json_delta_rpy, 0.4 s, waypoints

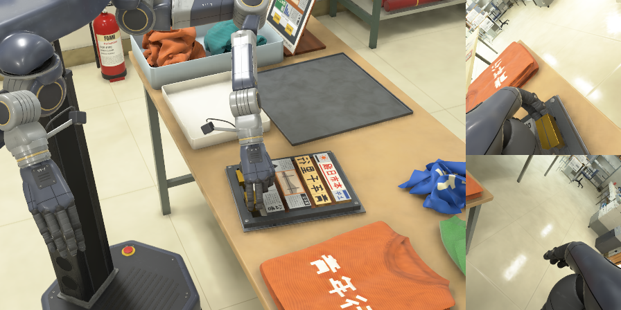R 302 -440 266, 0 0 -100, 82 -57 0, 96, tips 15 -12 123, 21 106 124, 4 106 125, -13 107 122, -28 104 102. L 488 0 46, 0 0 -100, -58 81 0, 46, tips 15 -15 125, 24 -76 125, 6 -76 125, -11 -42 56, -22 -42 51. Base. Camera 962 -1084 1063, -35 72 -60, 91 41 -4

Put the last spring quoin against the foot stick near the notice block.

{"right": {"position": {"x": -0.2, "y": 0.1, "z": 0.1}, "ring": {"ring_x": 0.0, "ring_y": -0.1, "ring_z": 0.0}}, "left": {"position": {"x": 0.2, "y": 0.3, "z": -7.3}, "rotation": {"roll": 0.1, "pitch": 0.1, "yaw": 0.0}, "grip": 0.32, "thumb": {"thumb_x": 0.9, "thumb_y": -12.0, "thumb_z": -1.3}, "index": {"index_x": -0.2, "index_y": 6.3, "index_z": -1.0}, "middle": {"middle_x": -0.2, "middle_y": 5.4, "middle_z": -1.1}, "ring": {"ring_x": -0.2, "ring_y": -0.2, "ring_z": -0.2}, "little": {"little_x": 0.4, "little_y": 0.0, "little_z": -0.1}}, "base": {"forward": -0.1, "left": 0.0, "turn_left": 0.0}}
